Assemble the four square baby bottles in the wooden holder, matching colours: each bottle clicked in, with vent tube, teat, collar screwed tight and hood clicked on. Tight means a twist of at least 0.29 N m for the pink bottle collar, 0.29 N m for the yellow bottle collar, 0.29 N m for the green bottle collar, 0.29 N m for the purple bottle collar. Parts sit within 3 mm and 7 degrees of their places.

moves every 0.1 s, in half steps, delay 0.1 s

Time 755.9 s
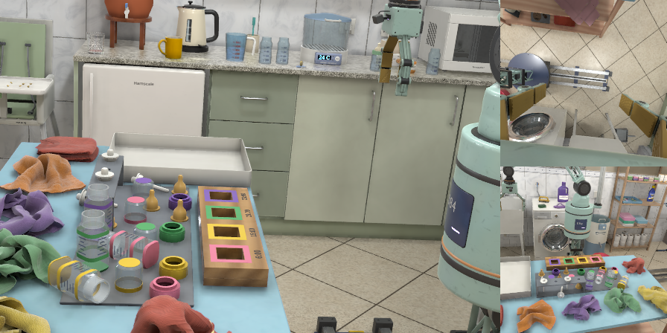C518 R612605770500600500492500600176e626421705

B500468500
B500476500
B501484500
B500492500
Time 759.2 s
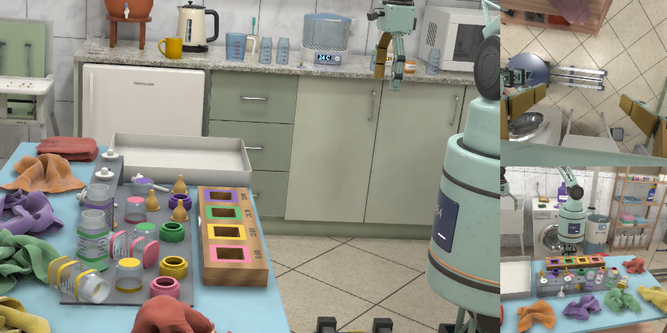C518 R611605784500600500492500600176e627427713

R500500500e506524474
Re506524474
Re506524474
Re507526476
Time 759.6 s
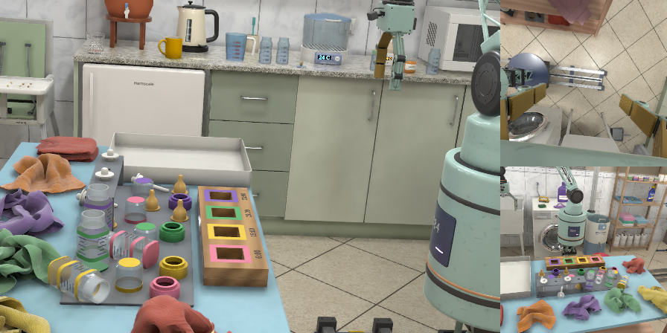C518 R611605784500600500492500600176e628432707

Re507526476
Re505526476
Re505528478
Re505528476
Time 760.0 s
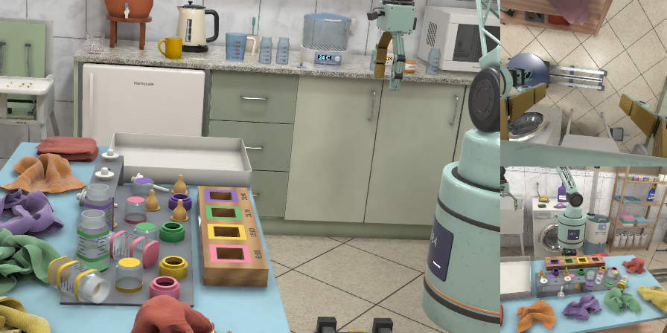C518 R611605784500600500492500600176e629437702

Re505528476
Re505530478
Re505530478
Re505530478
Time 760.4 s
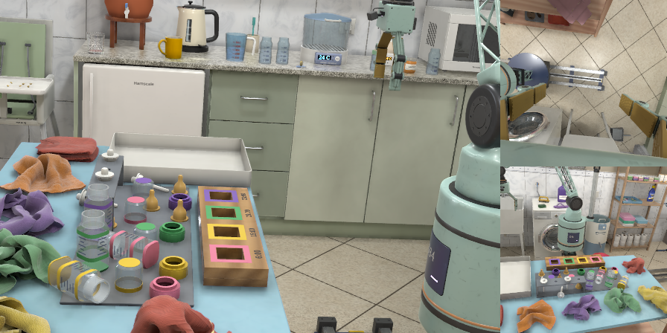C518 R611605784500600500492500600176e631443696

Re506530480
R500502500e504530481
Re504530481
Re504528483
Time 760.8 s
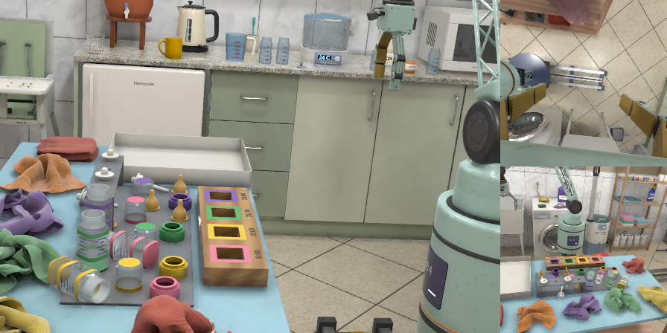C518 R611605784500600500492500600176e632450691

Re503524489
Re502518491
R500502500e501514494
Re501512496
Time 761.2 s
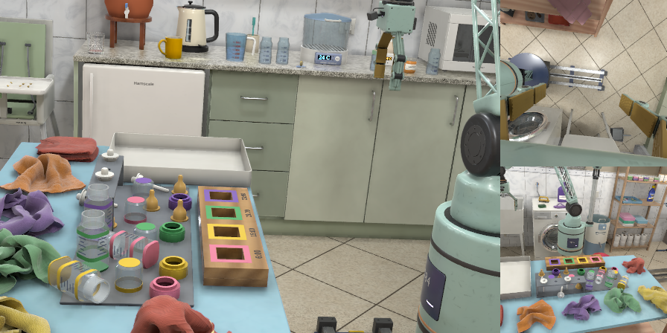C518 R611605784500600500492500600176e632455688

hold
hold
hold
hold
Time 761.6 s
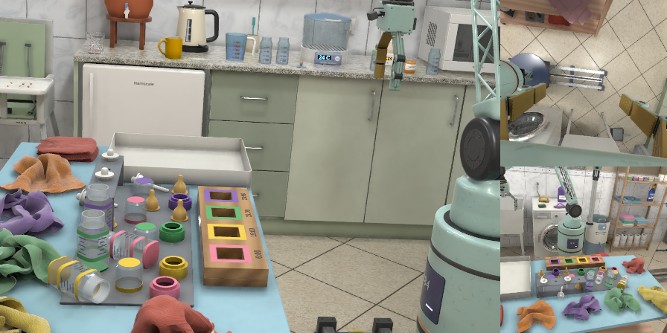C518 R611605784500600500492500600176e633456687

R494492493500500500460
R484482485500500500460
R463480466500500500460
R442486448500500500460
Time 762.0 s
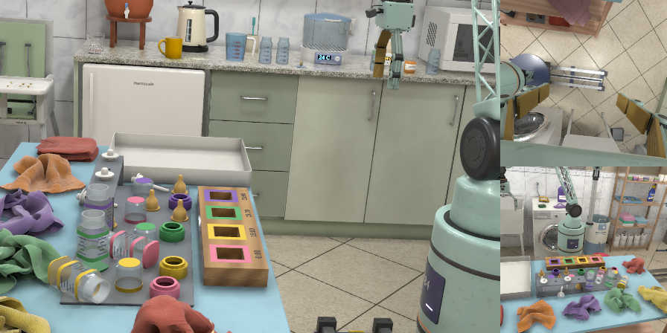C518 R608602782500600500492500600158e632455685

R428490433500500500460
R423494428498500500460
R421500428498500500460
R421502427499500502460
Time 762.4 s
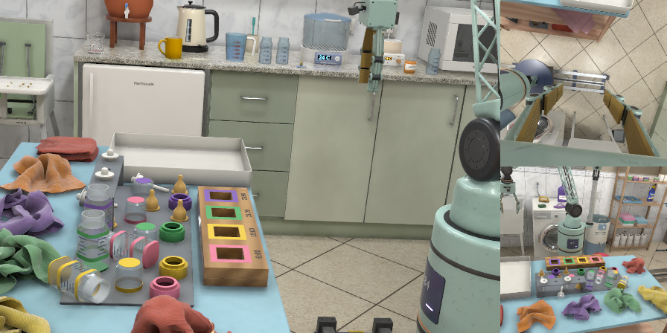C518 R593600767501600501492499600100e628452675

R421504427497498503469
R419506427
R419510427
R421508427
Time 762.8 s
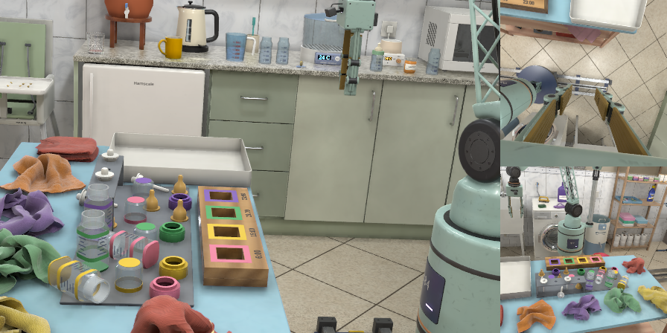C518 R575601751502600501492499600062e623450667

R421508427
R420510425
R421512427
R419512427
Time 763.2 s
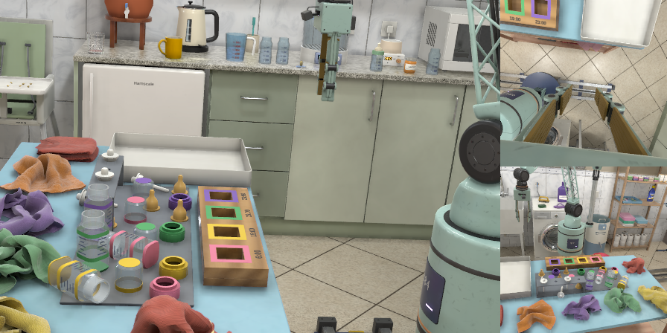C518 R558603735502600501491499600062e618450661

R419512427
R421514427
R421514427
R421514427
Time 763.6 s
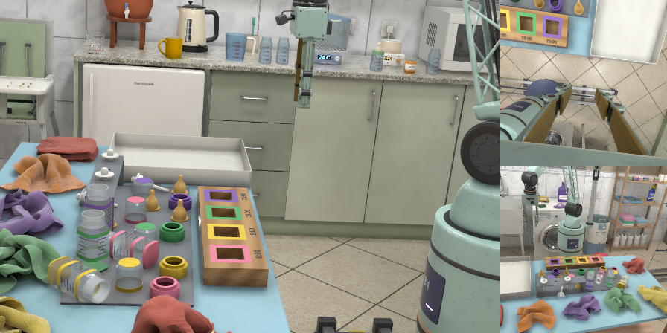C518 R540606719502600501492499600062e611450657

R421514427
R421516427
R419516427
R419516427
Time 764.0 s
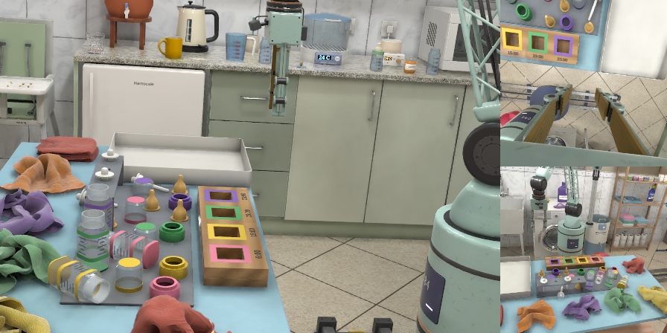C518 R523609703502600501491499600062e602452653

R419516427
R419516427
R419516427
R419518427
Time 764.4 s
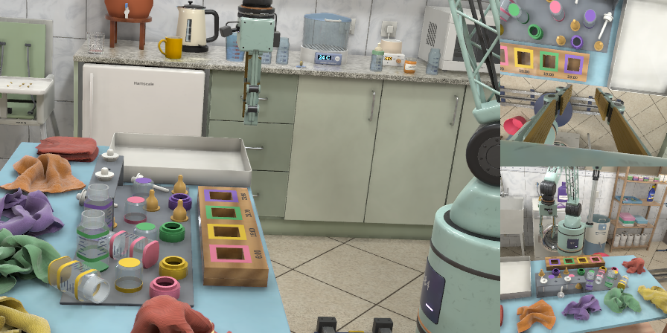C518 R506612687502600501491499600062e591455650

R419518427
R421518428
R421518428
R419518427
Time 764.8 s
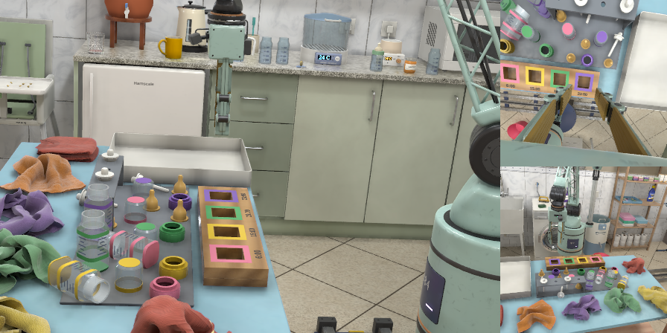C518 R489616671502600501492499600062e579459645

R419520427
R419520429
R419522429
R419522429
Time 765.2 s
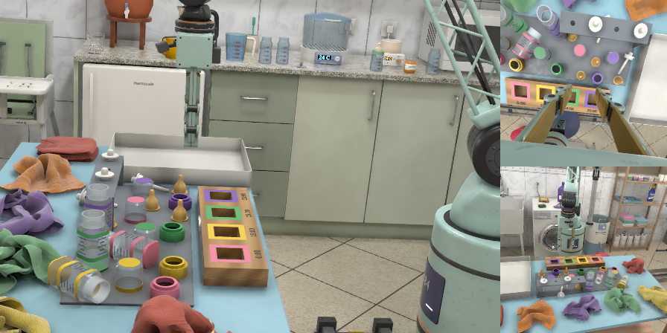C518 R472619656502600501492499600062e566465639

R421522428
R421522428
R419524427
R419524429
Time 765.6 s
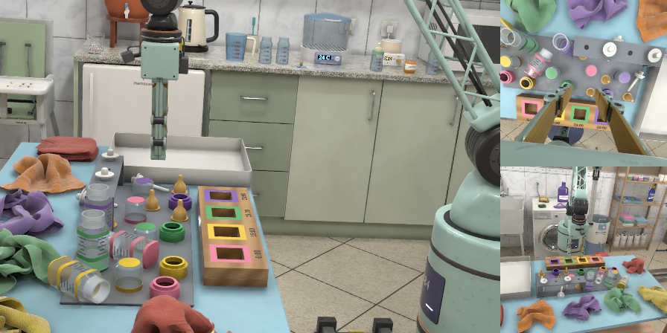C518 R455624640502600501492499600062e553473633

R419526429
R422528430
R426532433
R435530442499498504500
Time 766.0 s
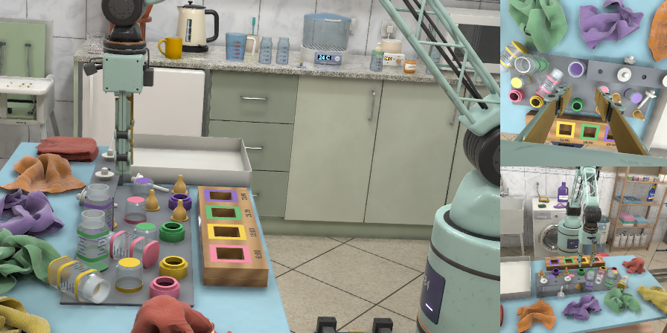C518 R438629624502600501491500600062e539483625

R453526460
R472522478
R488512493
R496504499
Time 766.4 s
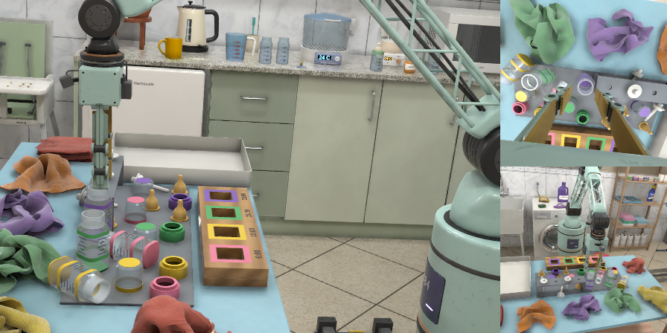C518 R429634616501600501491499600062e531491620

hold
hold
R497508503
R493516504
